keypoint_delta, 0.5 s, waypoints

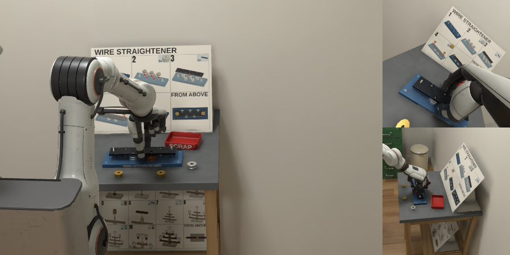R -195 948 1773, 0 100 7, 5 -7 100, 36, tips 22 36 176, 34 93 179, 9 94 178, -14 57 87, -30 57 78. Camera 994, -2 45 90, 100 4 0

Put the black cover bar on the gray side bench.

R500486500501500514499502484t502525493i498486496m499488496r500502493l499502495
